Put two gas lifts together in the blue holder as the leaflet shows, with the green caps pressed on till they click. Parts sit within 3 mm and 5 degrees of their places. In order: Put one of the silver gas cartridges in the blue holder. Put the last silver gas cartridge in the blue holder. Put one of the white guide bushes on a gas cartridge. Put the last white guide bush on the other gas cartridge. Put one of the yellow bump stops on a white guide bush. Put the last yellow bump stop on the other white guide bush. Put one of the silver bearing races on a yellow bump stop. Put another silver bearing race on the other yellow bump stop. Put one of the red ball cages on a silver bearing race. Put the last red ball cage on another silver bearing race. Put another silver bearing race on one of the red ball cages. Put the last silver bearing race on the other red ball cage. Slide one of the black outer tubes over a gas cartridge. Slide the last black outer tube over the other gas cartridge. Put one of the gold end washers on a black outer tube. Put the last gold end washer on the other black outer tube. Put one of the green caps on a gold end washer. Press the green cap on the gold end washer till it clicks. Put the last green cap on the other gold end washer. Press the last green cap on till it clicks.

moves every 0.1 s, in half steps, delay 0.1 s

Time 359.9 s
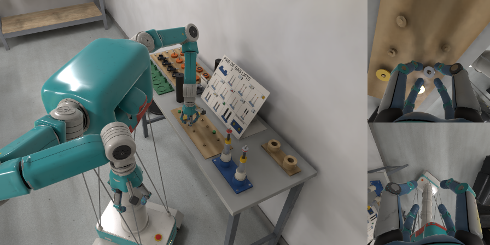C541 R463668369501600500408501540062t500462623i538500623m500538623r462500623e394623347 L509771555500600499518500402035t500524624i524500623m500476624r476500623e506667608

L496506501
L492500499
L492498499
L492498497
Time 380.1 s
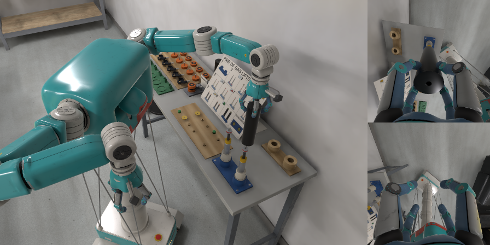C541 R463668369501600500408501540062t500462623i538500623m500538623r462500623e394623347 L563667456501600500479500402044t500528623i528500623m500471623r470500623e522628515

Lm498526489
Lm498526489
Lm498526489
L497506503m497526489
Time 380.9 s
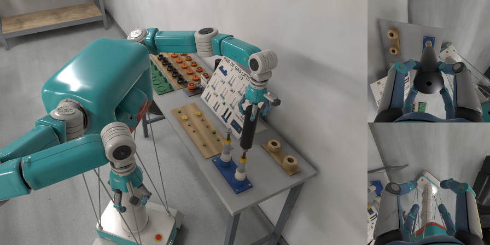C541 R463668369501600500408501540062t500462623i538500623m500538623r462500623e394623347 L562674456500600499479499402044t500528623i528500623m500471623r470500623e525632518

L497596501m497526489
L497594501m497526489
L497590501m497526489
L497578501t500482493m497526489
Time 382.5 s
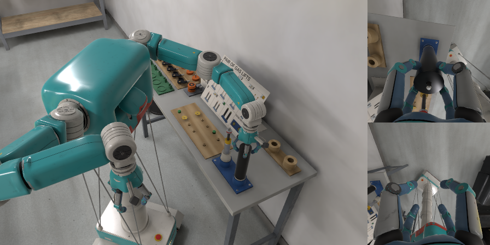C541 R463668369501600500408501540062t500462623i538500623m500538623r462500623e394623347 L562722456499600499479499402044t500528623i528500623m500471623r470500623e526658519

Lm497526489
Lm497526489
Lm497526489
Lm496526489
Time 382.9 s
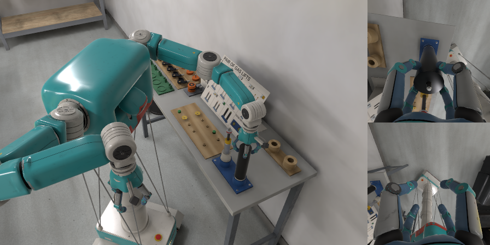C541 R463668369501600500408501540062t500462623i538500623m500538623r462500623e394623347 L563722457499600499479499402044t500528623i528500623m500471623r470500623e526658519

Lm496526489
Lm496526489
L498496499t500491497i487500496m498514496r513500496
Lt500499500i499500500m500501500r501500500
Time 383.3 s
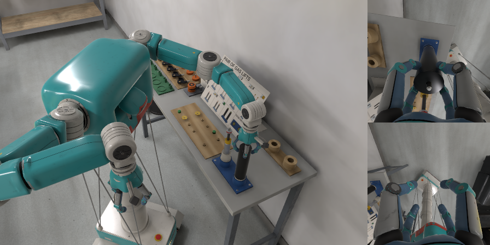C541 R463668369501600500408501540062t500462623i538500623m500538623r462500623e394623347 L563722457500600499479499402044t500528623i528500623m500471623r470500623e526658519

Lt500502500i501500500m500499500r499500500
L497496501t500503500i503500500m500497500r498500500
Lt500503500i503500500m500497500r497500500
Lt500508500i508500500m500493500r492500500
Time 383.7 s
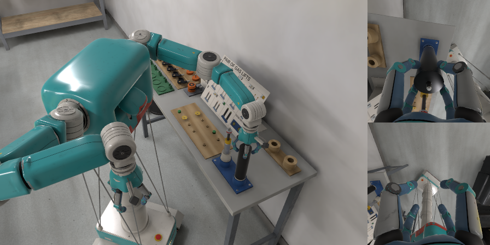C541 R463668369501600500408501540062t500462623i538500623m500538623r462500623e394623347 L563722456500600499479499402050t500531623i531500623m500468624r468500623e526658519

Lt500508500i508500500m500493500r492500500
Lr495500500
hold
hold
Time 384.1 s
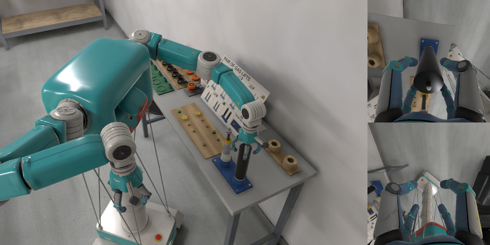C541 R463668369501600500408501540062t500462623i538500623m500538623r462500623e394623347 L563722456500600499479499402065t500539624i538500623m500461623r461500623e526658519

L497486501i501500500r499500500
L497462501i501500500
L500444500
L497440501
L497448514500496500500
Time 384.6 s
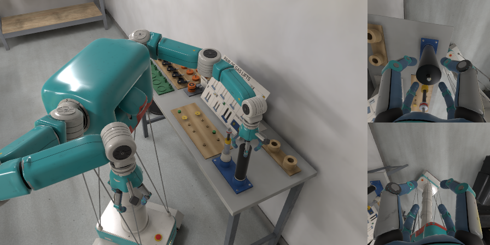C541 R463668369501600500408501540062t500462623i538500623m500538623r462500623e394623347 L563716456500600499479499402065t500539623i539500623m500461623r461500623e527654520

L495460537500486500500
L496472541500484500500
L495486524
hold
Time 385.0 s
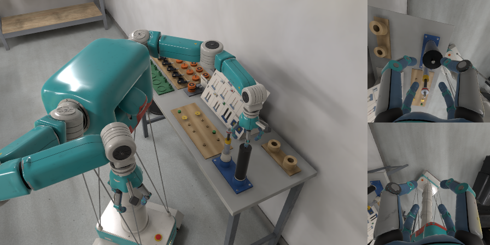C541 R463668369501600500408501540062t500462623i538500623m500538623r462500623e394623347 L562707462500600499486499401065t500539623i539500623m500461623r461500623e530649528

hold
hold
hold
hold
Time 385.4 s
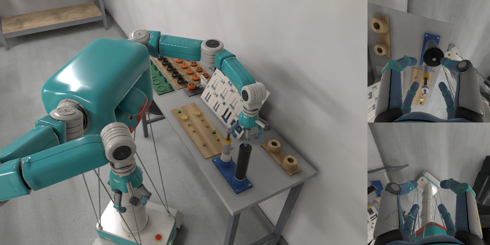C541 R463668369501600500408501540062t500462623i538500623m500538623r462500623e394623347 L562707463500600499487499401065t500539623i539500623m500461623r461500623e530649528

L500498500
hold
hold
hold
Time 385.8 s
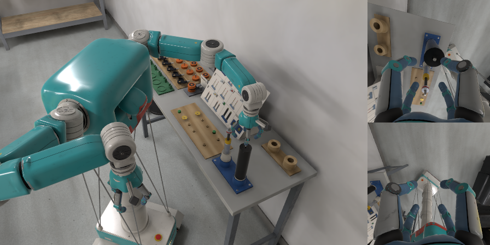C541 R463668369501600500408501540062t500462623i538500623m500538623r462500623e394623347 L562707463500600499487499401065t500539623i539500623m500461623r461500623e530649528

L492490544500484500500
L487484587500470500500
L487484606498464499500
L484488603500464500500
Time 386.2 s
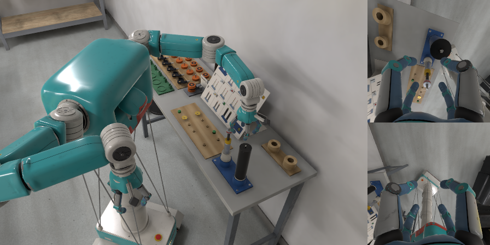C541 R463668368501600500408501540062t500462623i538500623m500538623r462500623e394623347 L561706472500600499498499400065t500539623i539500623m500461623r461500623e533648539

L484492596499462502500
L486492591499462502500
L488494591502464501500
L486492591502464501500
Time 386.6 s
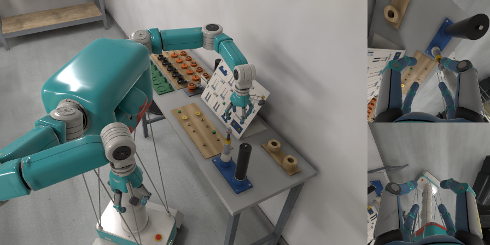C541 R463668369501600500408501540062t500462623i538500623m500538623r462500623e394623347 L558704493500600498526498403065t500539623i539500623m500461623r461500623e532646562

L485494588500464500500
L486494584500464500500
L486496584499464502500
L488494585499464502500
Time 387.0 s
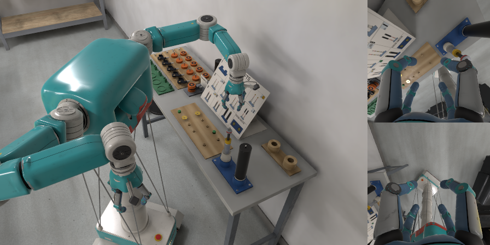C541 R463668369501600500408501540062t500462623i538500623m500538623r462500623e394623347 L555703512501600499551498414065t500539623i539500623m500461623r461500623e527644580

L487496582502464501500
L486496580502464501500
L487496581500464500500
L487494581500464500500
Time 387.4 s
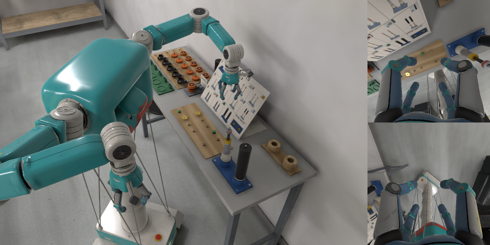C541 R463668369501600500408501540062t500462623i538500623m500538623r462500623e394623347 L553703530500600499573499431065t500539623i539500623m500461623r461500623e519641595

L487496581499464502500
L487496581499464502500e451478546
L486496578500464500500e448474543
L486496578500464500500
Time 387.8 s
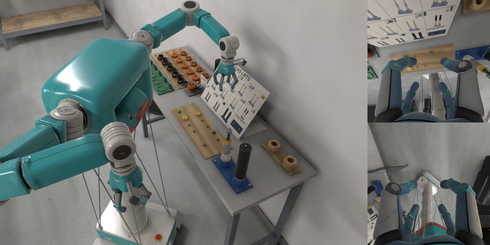C541 R463668369501600500408501540062t500462623i538500623m500538623r462500623e394623347 L550702548500600498589499454065t500539623i539500623m500461623r461500623e508637607

L488498579502462501500
L488498579502462501500
L488498579500464500500
L487498581500464500500
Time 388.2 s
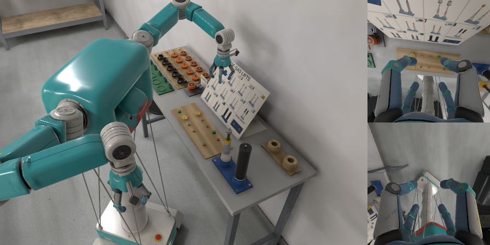C541 R463668369501600500408501540062t500462623i538500623m500538623r462500623e394623347 L548702565500600499598500481065t500539623i539500623m500461623r461500623e497632615

L487498581500464500500
L490498573500468500500
L494498545500480500500
L496498516
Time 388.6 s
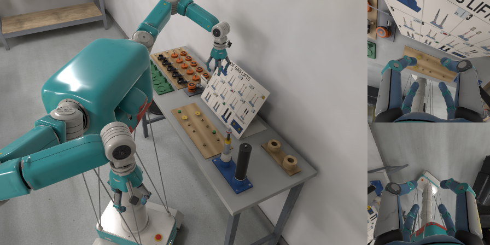C541 R463668369501600500408501540062t500462623i538500623m500538623r462500623e394623347 L546702582500600499600500507065t500539623i539500623m500461623r461500623e486628620

hold
hold
hold
hold
L501498498
